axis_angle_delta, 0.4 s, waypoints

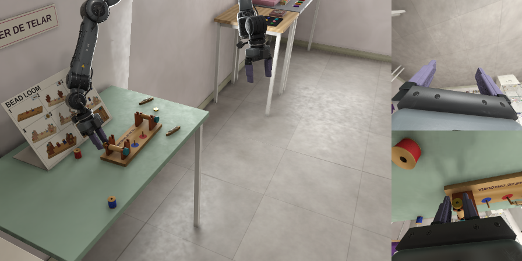R 315 -666 60, 40 25 -88, -53 85 0, 29. L 556 -42 301, 28 -2 -96, -2 100 -3, 94. Base. Camera 1506 -1034 952, -67 48 -57, 57 82 1

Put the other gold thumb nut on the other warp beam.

right position: -0.1 -0.1 1.0; gripper: 3.5
left position: 0.0 0.0 0.0
